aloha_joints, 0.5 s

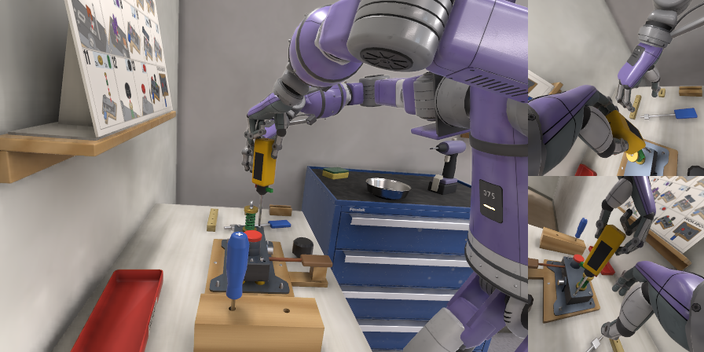R joints 96 95 -84 112 120 -37 -46, 429 -342 194, 15 14 -98, 71 67 21, 59, tips 15 10 124, 24 84 126, 6 85 125, -10 40 67. L joints 127 -5 -97 89 74 -57 54, 433 -238 262, 0 0 -100, -66 75 0, 35, tips 16 -21 124, 24 -71 125, 7 -71 125, -10 -43 56. Torso joints 454. Base. Camera 552 501 403, -16 -95 -26, -99 14 9
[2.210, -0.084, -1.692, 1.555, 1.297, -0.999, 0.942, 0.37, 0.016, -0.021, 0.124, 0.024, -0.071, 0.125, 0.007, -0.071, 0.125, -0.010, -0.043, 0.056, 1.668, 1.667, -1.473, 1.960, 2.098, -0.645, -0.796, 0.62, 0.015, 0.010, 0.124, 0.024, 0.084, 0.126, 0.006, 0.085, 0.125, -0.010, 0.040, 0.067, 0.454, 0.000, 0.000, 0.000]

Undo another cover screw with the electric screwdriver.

[2.197, -0.087, -1.702, 1.554, 1.283, -0.993, 0.948, 0.21, 0.020, -0.066, 0.104, 0.021, -0.048, 0.118, 0.006, -0.051, 0.116, -0.010, -0.043, 0.056, 1.668, 1.665, -1.473, 1.958, 2.099, -0.646, -0.797, 0.62, 0.015, 0.010, 0.124, 0.024, 0.084, 0.126, 0.006, 0.084, 0.126, -0.010, 0.041, 0.066, 0.454, 0.000, 0.000, 0.000]
